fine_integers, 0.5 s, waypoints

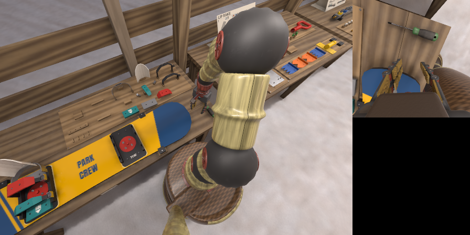R 331 -245 106, 0 0 -100, -97 -25 0, 56. Base. Camera 27 150 867, 38 -28 -88, -59 -81 0
33109,-24474,10636,-24794,19224,-17,5623,0,0,0

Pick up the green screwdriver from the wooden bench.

31398,-29358,10119,-14806,27727,-107,5625,-4,-6,-1
